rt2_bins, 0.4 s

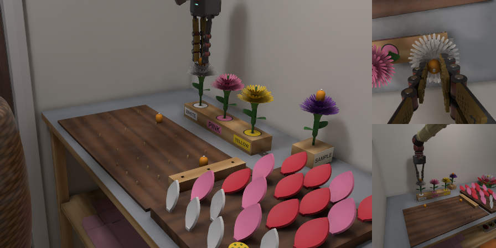R 846 -16 201, 0 0 -100, 43 90 0, 19. Camera -208 -734 489, 75 55 -37, 60 -80 3

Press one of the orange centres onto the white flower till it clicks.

0 127 128 123 128 128 128 237
